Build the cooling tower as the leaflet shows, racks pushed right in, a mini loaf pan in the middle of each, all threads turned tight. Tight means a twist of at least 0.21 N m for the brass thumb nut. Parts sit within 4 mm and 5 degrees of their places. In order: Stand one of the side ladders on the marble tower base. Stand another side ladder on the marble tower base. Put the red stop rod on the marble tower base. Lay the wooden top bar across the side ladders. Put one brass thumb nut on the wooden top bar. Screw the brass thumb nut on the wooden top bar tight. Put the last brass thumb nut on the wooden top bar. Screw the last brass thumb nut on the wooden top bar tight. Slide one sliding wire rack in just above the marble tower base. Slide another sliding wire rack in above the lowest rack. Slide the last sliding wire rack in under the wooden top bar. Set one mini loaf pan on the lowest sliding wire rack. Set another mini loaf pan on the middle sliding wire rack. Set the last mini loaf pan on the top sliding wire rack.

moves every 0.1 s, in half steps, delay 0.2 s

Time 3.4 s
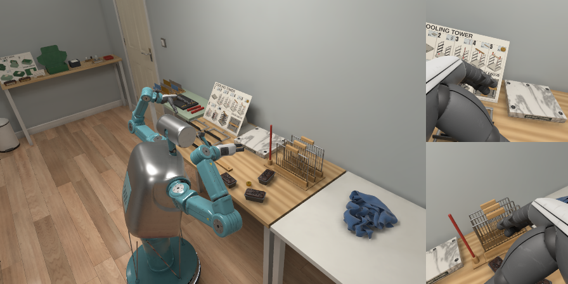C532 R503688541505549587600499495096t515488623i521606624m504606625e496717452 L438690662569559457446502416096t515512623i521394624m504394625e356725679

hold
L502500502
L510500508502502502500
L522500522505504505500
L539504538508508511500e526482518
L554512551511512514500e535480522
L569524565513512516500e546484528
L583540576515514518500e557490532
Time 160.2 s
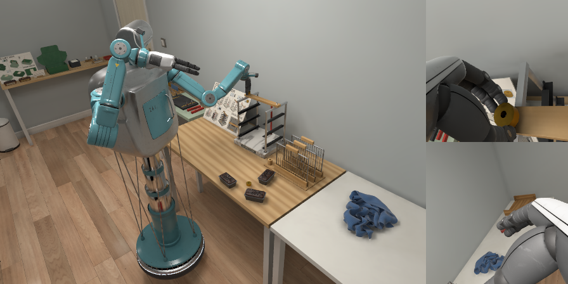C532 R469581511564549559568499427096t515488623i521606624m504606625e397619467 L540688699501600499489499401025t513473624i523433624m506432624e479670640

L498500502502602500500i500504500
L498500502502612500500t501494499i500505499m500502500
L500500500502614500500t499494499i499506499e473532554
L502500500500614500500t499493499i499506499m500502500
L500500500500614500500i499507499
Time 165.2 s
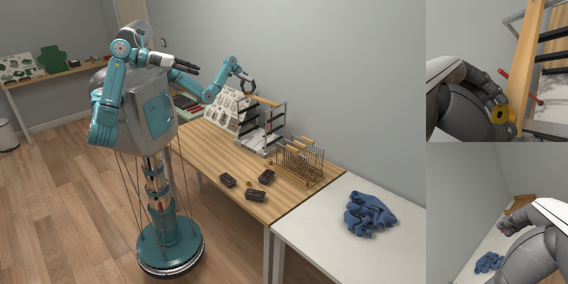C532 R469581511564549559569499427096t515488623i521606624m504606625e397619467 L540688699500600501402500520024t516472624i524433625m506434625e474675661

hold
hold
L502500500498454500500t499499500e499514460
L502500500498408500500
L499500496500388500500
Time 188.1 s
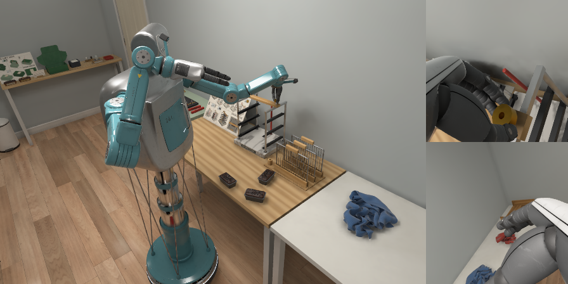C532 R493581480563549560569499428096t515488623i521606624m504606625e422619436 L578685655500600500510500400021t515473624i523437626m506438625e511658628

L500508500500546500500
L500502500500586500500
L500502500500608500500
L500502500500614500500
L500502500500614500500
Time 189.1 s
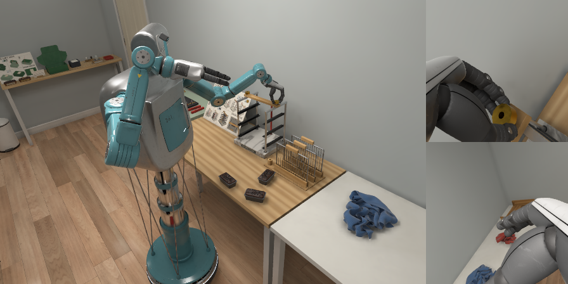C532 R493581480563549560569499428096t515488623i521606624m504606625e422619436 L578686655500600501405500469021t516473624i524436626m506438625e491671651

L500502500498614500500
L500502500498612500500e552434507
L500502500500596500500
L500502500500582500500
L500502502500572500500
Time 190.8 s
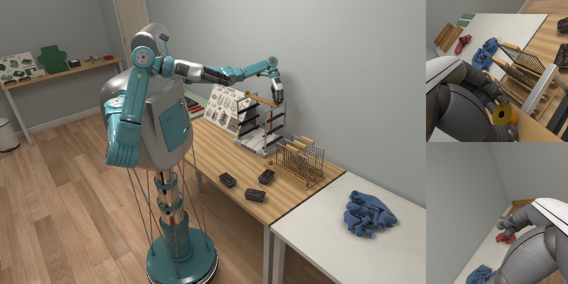C532 R493581480563549560569499428096t515488623i521606624m504606625e422619436 L578687655500600500467500594025t516475624i524434626m506436626e508643656

Lt500499500i500497500m500496500
hold
L500500500500498500500
L500500500500474500500i500500499
L500500500500448500500t499500500
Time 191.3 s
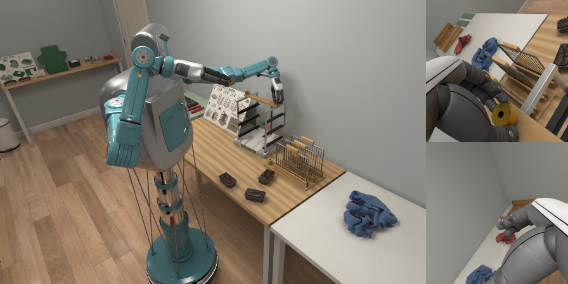C532 R493581480563549560569499428096t515488623i521606624m504606625e422619436 L578687654500600500467500594031t516476624i524430626m506431626e508644656

L498500500500432500500
L500498498498418500500
L500500498498402500500e442570505
L500500498500390498500
L500498498500386498500
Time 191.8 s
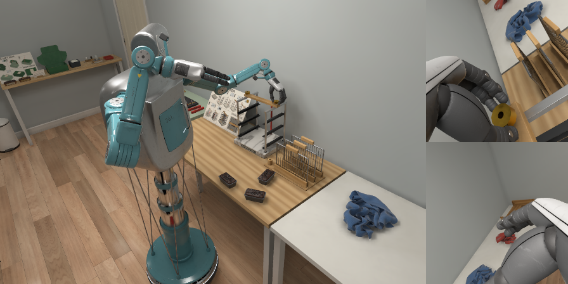C532 R493581480563549560569499428096t515488623i521606624m504606625e422619436 L578687655499600501427499569031t515476624i524430625m506431626e497658661

L502496498498388498500
L502498498498388500500e513528447
L502500500500386500500
L502500498500386500500
L502498498500386502500
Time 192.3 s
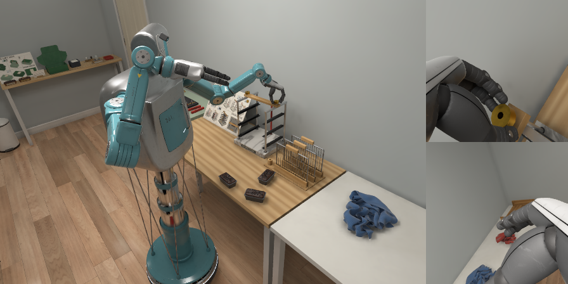C532 R493581480563549560569499428096t515488623i521606624m504606625e422619436 L578687655500600499403500474031t515476624i524430625m506430626e490670654

L502496498500386502500t500499500m500502499
L502498498500386502500t500495500i500504500m500505499
L502498498500390502500m500505500
L500496498502454502500t501500500
L500498498502542502500t501498500i499499500m501500500
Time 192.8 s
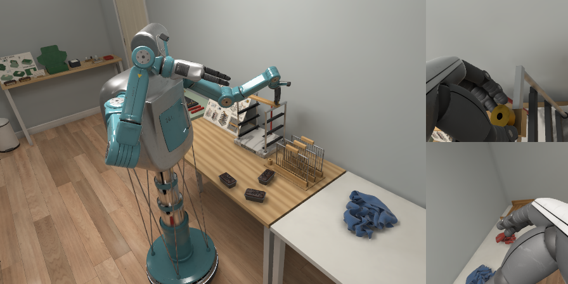C532 R493581480563549560569499428096t515488623i521606624m504606625e422619436 L578687655501600499474499403029t515475624i524431625m506432625e504666635

L498502500500596502500t500495499i499500500m500502499e444550563
L498500500500612500500t500490498i499502500m500503498
L500500500500616500500t499489497i500504499m500504498
L502500500500616500500t499489497i500505499m500505498
L502498500500614500500
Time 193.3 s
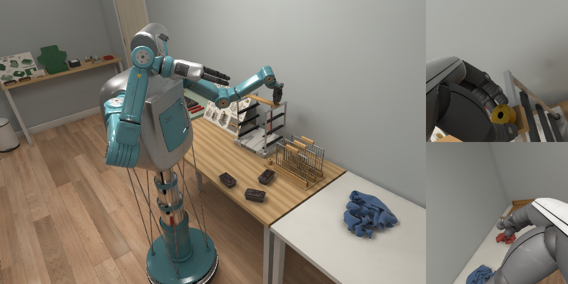C532 R493581480563549560569499428096t515488623i521606624m504606625e422619436 L578687654500600500438500422023t516472624i523434625m506434625e499670641

L500498500500614500500m500505498
L500498500498614500500
L502498502498614500500
L502498502498614498500
L502498502498614498500t499492498m500505499
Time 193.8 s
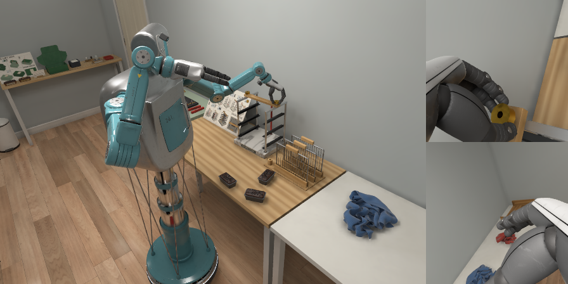C532 R493581480563549560569499428096t515488623i521606624m504606625e422619436 L578687654499600501401499514022t516472624i524434625m506434625e490668658

L502498502498602498500t500496499i500502499m500502499
L502498502498586500500t500501500i500499500m500499500
L502498502500576500500
L500498500500536500500t499501500i500498500m500498500
L500498498500478500500t499501500m500498500
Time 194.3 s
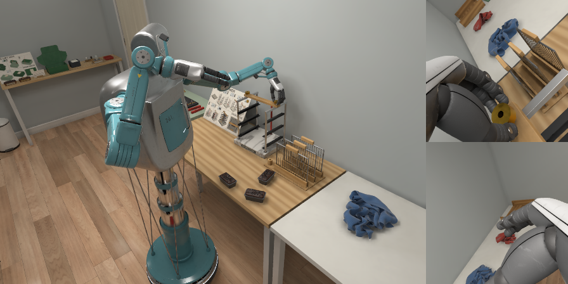C532 R493581480563549560569499428096t515488623i521606624m504606625e422619436 L578687654500600500451500587024t516473624i524433625m506434625e501652660

L498498500498440500500
L498498500498420500500e439568521
L500500500500402500500
L500502498500392500500t500501500
L500500498498388498500m500499500e465554484
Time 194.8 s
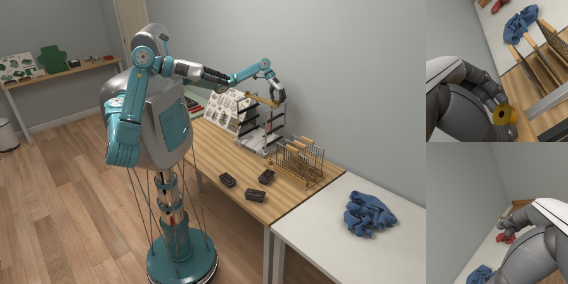C532 R493581481563549560569499428096t515488623i521606624m504606625e422619436 L578686655499600501424499564028t515474624i524432625m506432625e497656662

L500498498498388498500i500499500
L502498498498386500500
L502500498500386500500
L502500498500386500500
L502500498500388500500
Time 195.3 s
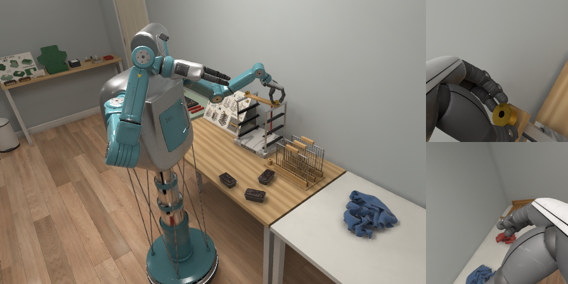C532 R493581480563549560569499428096t515488623i521606624m504606625e422619436 L578686655500600499405500468029t515475624i524431625m506431625e490669657

L502498498500388502500
L502498498500386502500i499504500m500504500
L502498498500386502500
L500498498502412502500m500504500
L500498498502456502500t500497500i500499500m500499500
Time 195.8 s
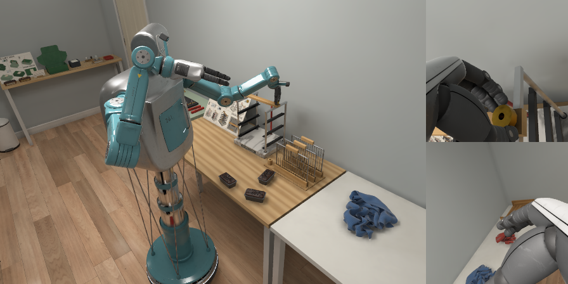C532 R493581480563549560569499428096t515488623i521606624m504606625e422619436 L578686655501600499480499402028t515476624i524433625m506433625e503666638

L500500498500488502500t501493499i500500499m500501500
Lt501490498i500502499m500502499
Lt501494499i500501500
L500500500500524500500t500494499i500502500m500504499
L500500500500568500500
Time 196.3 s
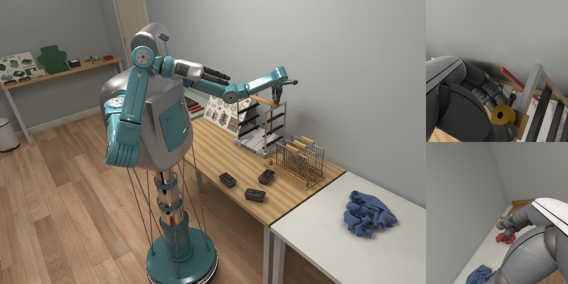C532 R493581480563549560569499428096t515488623i521606624m504606625e422619436 L578686654500600500510500400024t515473624i524434624m507433625e510659630

L500500502500602500500t500494499i500503500
L500500502500612500500t500492499m500504499e435544579
L500500502500614500500t500491498i499503500
L500502500500614500500t500490497i499503499
L500502500500614500500
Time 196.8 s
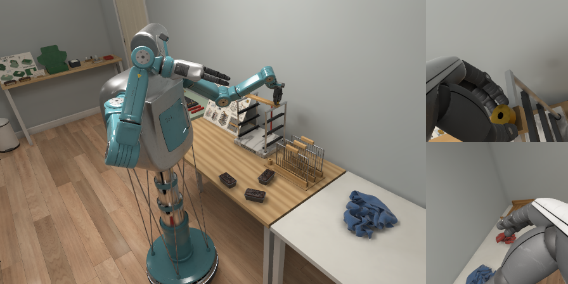C532 R493581480563549560569499428096t515488623i521606624m504606625e422619436 L578686654500600500441500419023t516473625i524435625m506435625e500668642

L500502502500614500500
L500500502498614500500t499491498m500504498
L500500502498614500500
L502500502498614500500
L502500502498614500500
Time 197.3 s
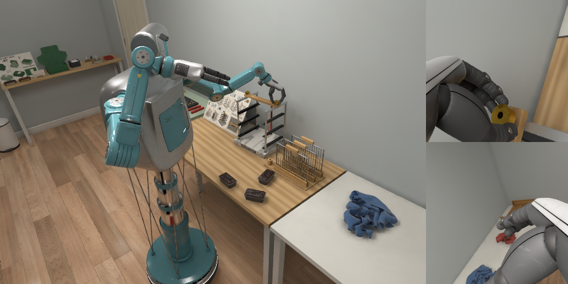C532 R493581480563549560569499428096t515488623i521606624m504606625e422619436 L578686654499600501401499511023t516473624i523435625m506435625e489667660

L502500502498604498500t499495499i500502500m500502500
L502500502498588498500t500499500i500499500m500500501
L502500502500578500500t500501500m500499500
L500500502500548500500t500502500i500498500m500498500
L500500500500490500500
